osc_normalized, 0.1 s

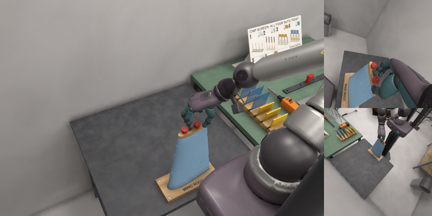R 353 11 369, 0 -1 -100, 56 83 -1, 32, tips 15 23 124, 24 69 126, 6 71 125, -10 41 60, -22 41 54. Base. Camera -103 432 1041, 60 -37 -71, -48 -88 4

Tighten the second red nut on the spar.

[0.001, -0.001, -0.004, -0.011, -0.007, 0.323, 0.36, 0.000, 0.000, 0.000, 0.000, 0.000, 0.000, 0.000, 0.000, 0.000, 0.000, 0.000, 0.000, 0.000, 0.000, 0.000, 0.000, 0.000, 0.000]
